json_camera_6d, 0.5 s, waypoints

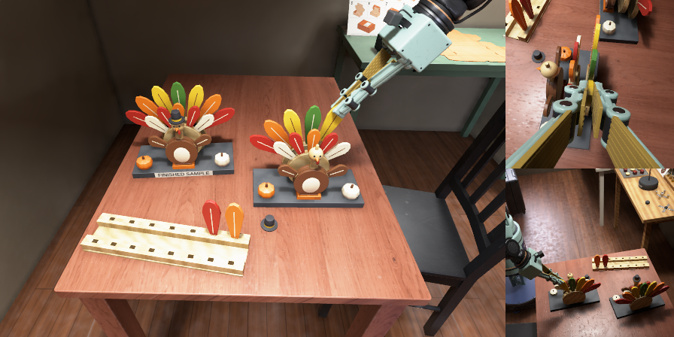R 223 -154 749, -59 62 52, -1 -65 76, 6. Base. Camera 616, 2 -76 -65
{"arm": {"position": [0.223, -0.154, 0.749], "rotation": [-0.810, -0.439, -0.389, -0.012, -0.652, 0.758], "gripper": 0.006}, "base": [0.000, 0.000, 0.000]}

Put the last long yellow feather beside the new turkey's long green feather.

{"arm": {"position": [0.216, -0.140, 0.760], "rotation": [-0.809, -0.440, -0.389, -0.011, -0.651, 0.759], "gripper": 0.000}, "base": [0.000, 0.000, 0.000]}
